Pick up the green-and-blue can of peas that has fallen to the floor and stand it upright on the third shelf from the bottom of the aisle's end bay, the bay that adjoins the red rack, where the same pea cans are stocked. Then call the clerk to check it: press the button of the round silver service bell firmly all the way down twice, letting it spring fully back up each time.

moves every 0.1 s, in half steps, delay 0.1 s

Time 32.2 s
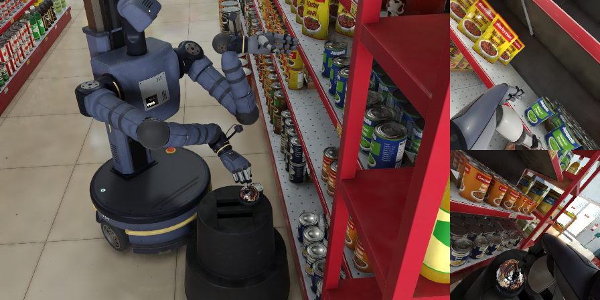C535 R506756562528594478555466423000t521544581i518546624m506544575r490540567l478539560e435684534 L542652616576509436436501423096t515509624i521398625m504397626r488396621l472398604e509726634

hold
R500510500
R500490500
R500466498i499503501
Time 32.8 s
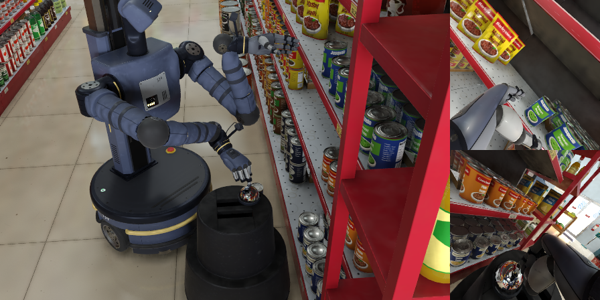C535 R506753562527594479555467423000t521544581i517549625m506544575r490540567l478539560e435682534 L543652616576509436436501423096t515509624i521398625m504397626r488396621l472398604e509726634

R482438500
R482440500
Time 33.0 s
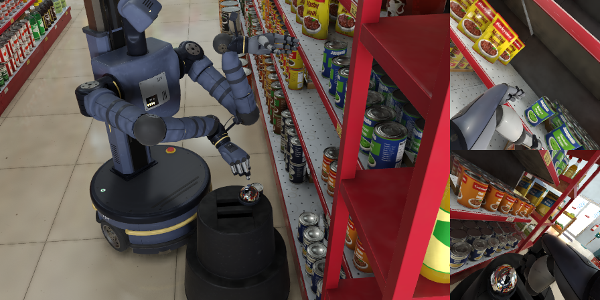C535 R505746562527594479555467423000t521544581i517549625m506544575r490540567l478539560e433678532 L542652616576509436436501423096t515509624i521398625m504397626r488396621l472398604e509726634

R480440500
R482442500
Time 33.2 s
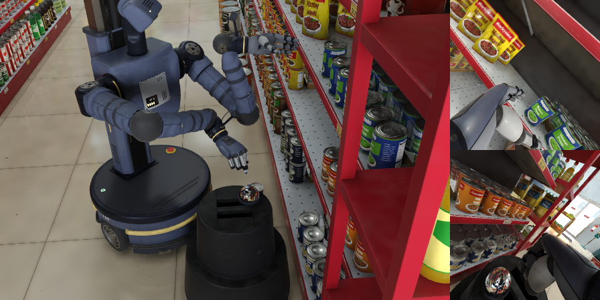C535 R503740562527594479555467423000t521544581i517548625m506544575r490540567l478539560e431674531 L543652616576509436436501423096t515509624i521398625m504397626r488396621l472398604e509726634

R490464501
hold
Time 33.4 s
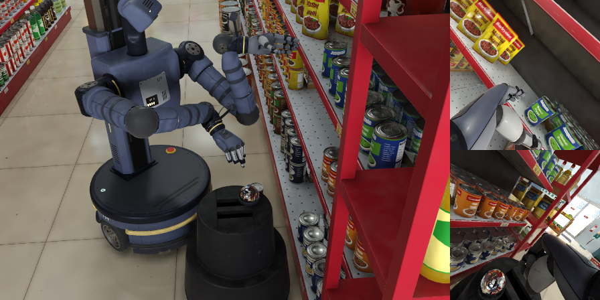C535 R500733562527594479555467423000t521544581i517548625m506544575r490540567l478539560e429670530 L542652616576509436436501423096t515509624i521398625m504397626r488396621l472398604e509726634

hold
hold
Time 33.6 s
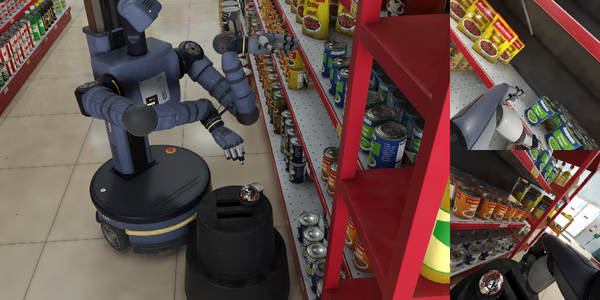C535 R500732562527594479555467423000t521544581i517548625m506544575r490540567l478539560e428669529 L543652616576509436436501423096t515509624i521398625m504397626r488396621l472398604e509726634

hold
Rt499500507i499509502m500500503
Rt498492529i499525505m499505522r500498513l501498505
Rt495468542i501544502m498528543r499508537l500501526
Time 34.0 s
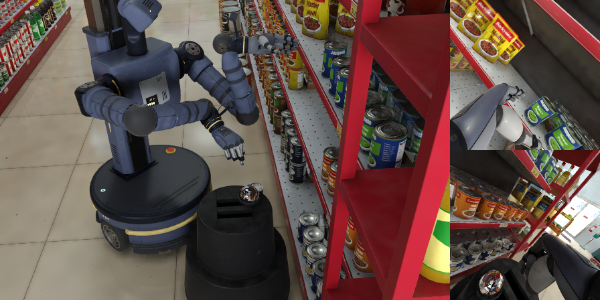C535 R500732562527594479555467423000t521544582i517549625m506544575r490540567l478539560e428669529 L542652616576509436436501423096t515509624i521398625m504397626r488396621l472398604e509726634

Rt495449534i503542499m497551544r497544553l497525546
Rt496454515i505534495m496551527r498561541l493555540
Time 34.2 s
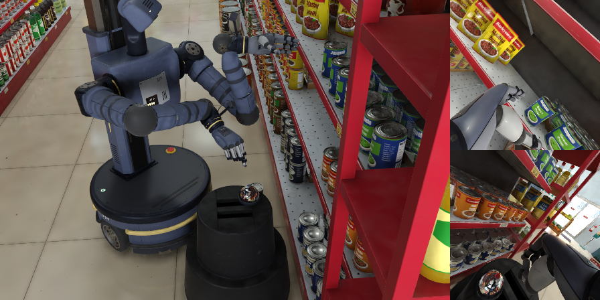C535 R500732562527594479555467423009t519537609i516572629m505549598r490538582l479536569e428669529 L542652616576509436436501423096t515509624i521398625m504397626r488396621l472398604e509726634

Rt498472500m501535508r499552517l494563515
Rt500488497m501518500r499530500l498538497
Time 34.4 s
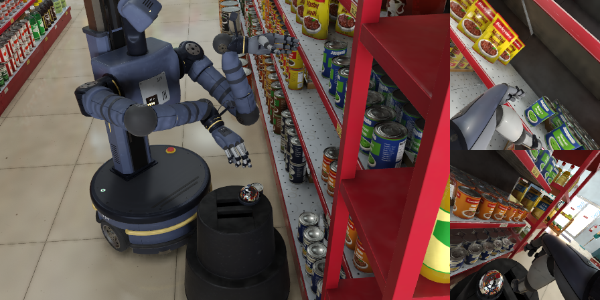C535 R500732562527594479555467423078t516499625i519596627m503588625r488576621l474561608e428669529 L542652616576509436436501423096t515509624i521398625m504397626r488396621l472398604e509726634

Rt500495499r500513498l501513495
Rl500507496
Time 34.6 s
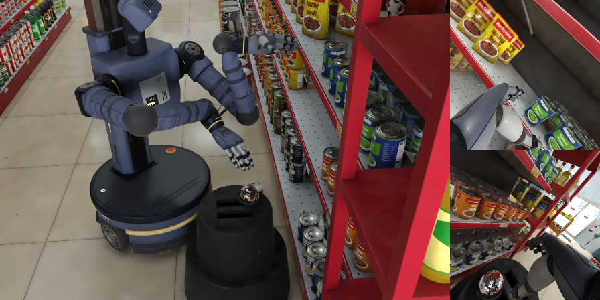C535 R500732562527594479555467423096t515490623i521603625m504602625r488600623l472598606e428669529 L542652616576509436436501423096t515509624i521398625m504397626r488396621l472398604e509726634

Rl500505497
hold
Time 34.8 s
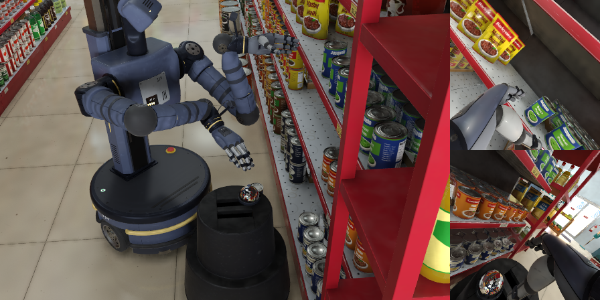C535 R500732562527594479555467423096t515488623i521603625m504606625r488606622l472601604e428669529 L542652616576509436436501423096t515509624i521398625m504397626r488396621l472398604e509726634

Rl500501500
Rl500501500
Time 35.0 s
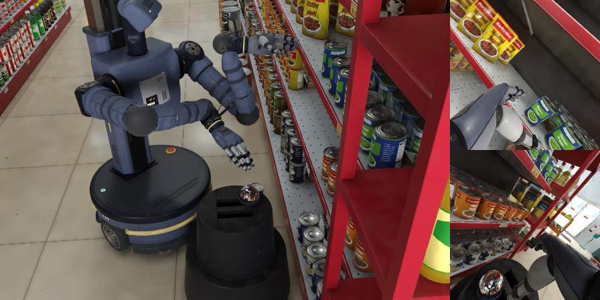C535 R500732562527594479555467423096t515488623i521604625m504606625r488606622l472604602e428669529 L542652616576509436436501423096t515509624i521398625m504397626r488396621l472398604e509726634

hold
hold
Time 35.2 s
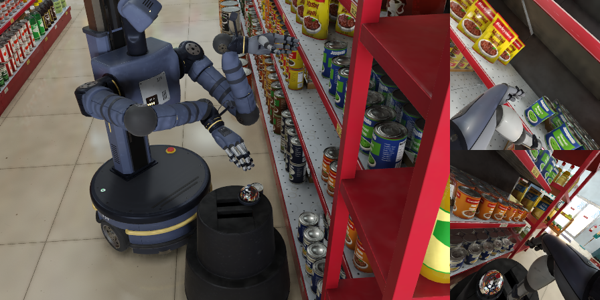C535 R500732562527594479555467423096t515488623i521604625m504606625r488606622l472605602e428669529 L542652616576509436436501423096t515509624i521398625m504397626r488396621l472398604e509726634

hold
hold
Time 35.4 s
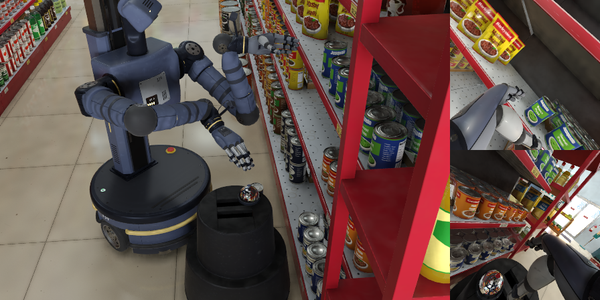C535 R500732562527594479555467423096t515488623i521604625m504606625r488606622l472605602e428669529 L542652616576509436436501423096t515509624i521398625m504397626r488396621l472398604e509726634

hold
hold
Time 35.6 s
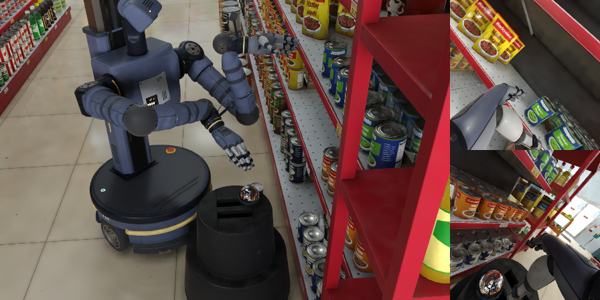C535 R500732562527594479555467423096t515488623i521604625m504606625r488606622l472605602e428669529 L542652616576509436436501423096t515509624i521398625m504397626r488396621l472398604e509726634

hold
hold
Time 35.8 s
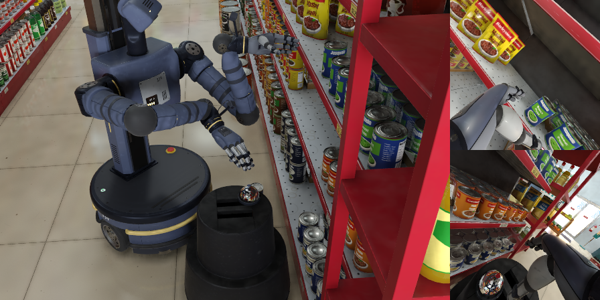C535 R500732562527594479555467423096t515488623i521604625m504606625r488606622l472605602e428669529 L542652616576509436436501423096t515509624i521398625m504397626r488396621l472398604e509726634

done
